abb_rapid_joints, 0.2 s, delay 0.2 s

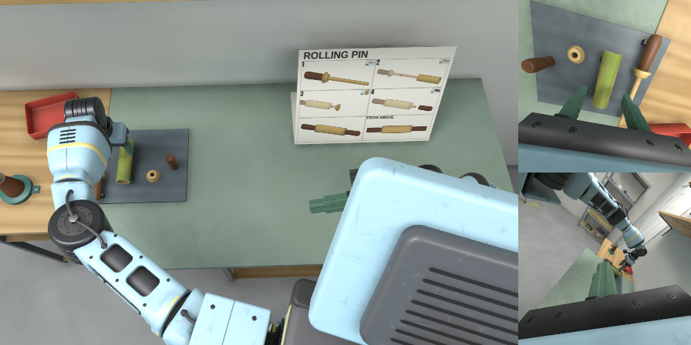R joints 85 17 -68 112 -71 41 -82, 305 154 373, -32 92 -24, 52 38 77, 0. L joints 91 74 -91 52 96 -77 -6, 411 704 111, 1 -1 -100, -28 96 -1, 60. Torso joints 491. Base. Camera 66 208 1097, 36 9 -93, 25 -97 0
T_ROB_R: MoveAbsJ [84.5,17.1,-67.5,112.2,-71.1,40.8,-81.6], vmax, fine, tool0;
T_ROB_R: g_MoveTo 0.0;
T_ROB_L: MoveAbsJ [90.5,74.1,-90.5,52.3,96.1,-76.8,-6.2], vmax, fine, tool0;
T_ROB_L: g_MoveTo 60.2;
Set_torso [490.8];
Set_base [0.0,0.0,0.0];

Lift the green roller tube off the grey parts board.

T_ROB_R: MoveAbsJ [84.5,17.1,-67.5,112.2,-71.1,40.8,-81.5], vmax, fine, tool0;
T_ROB_R: g_MoveTo 0.2;
T_ROB_L: MoveAbsJ [80.9,68.1,-89.7,42.7,100.9,-69.1,-11.1], vmax, fine, tool0;
Set_base [-0.1,-0.2,0.0];
